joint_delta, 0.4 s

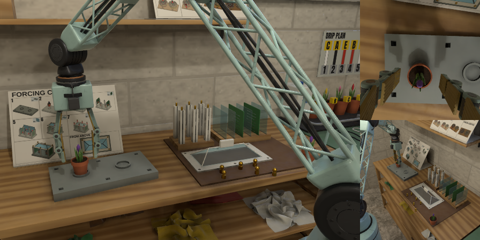R joints 1 35 91 0 54 40, 845 -7 110, 0 0 -100, -65 -76 0, 90. Torso joints 17. Camera 74 658 550, 47 -83 -32, -87 -49 1

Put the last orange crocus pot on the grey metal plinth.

R515449487500567485500
